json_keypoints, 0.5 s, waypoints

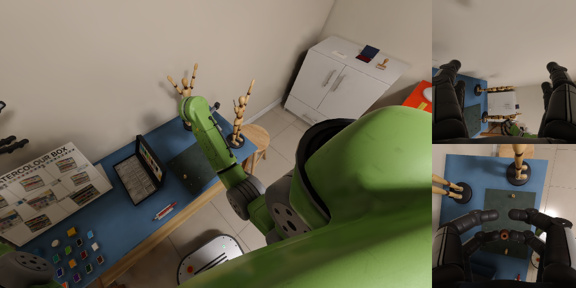R 537 -261 1026, 28 -35 -89, -93 -35 -15, 12, tips 18 -14 130, 18 14 131, -18 15 131, -18 -14 131. L 695 331 1247, 79 -58 -19, -3 -35 94, 126, tips 19 74 147, 18 -74 146, -18 -74 147, -18 74 147. Base. Head -30 56. Camera 95 -34 1639, 48 -28 -83, -50 -87 0
{"right": {"points": [504.0, -218.5, 1133.7, 551.8, -255.3, 1028.8, 522.5, -266.2, 1024.0], "thumb": [18.3, -13.8, 130.4], "index": [18.4, 13.8, 130.5], "middle": [-18.4, 14.6, 131.3], "ring": [-18.4, -14.3, 131.1]}, "left": {"points": [599.5, 400.1, 1269.9, 692.9, 305.4, 1315.2, 696.9, 356.6, 1178.4], "thumb": [18.6, 73.7, 147.1], "index": [18.4, -73.9, 146.3], "middle": [-18.4, -73.9, 146.7], "ring": [-18.4, 74.0, 146.8]}, "base": [0.0, 0.0, 0.000], "head": [-0.525, 0.974]}

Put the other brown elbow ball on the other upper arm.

{"right": {"points": [530.2, -306.9, 1235.7, 562.3, -367.4, 1135.9, 531.2, -367.5, 1130.9], "thumb": [18.3, -13.9, 131.1], "index": [18.4, 14.0, 130.6], "middle": [-18.4, 12.1, 129.8], "ring": [-18.4, -12.3, 129.1]}, "left": {"points": [599.7, 399.9, 1269.9, 693.1, 305.2, 1315.0, 697.1, 356.7, 1178.4], "thumb": [18.6, 74.6, 147.0], "middle": [-18.4, -73.8, 146.8], "ring": [-18.4, 74.0, 146.9]}, "base": [0.1, 0.1, 0.000]}
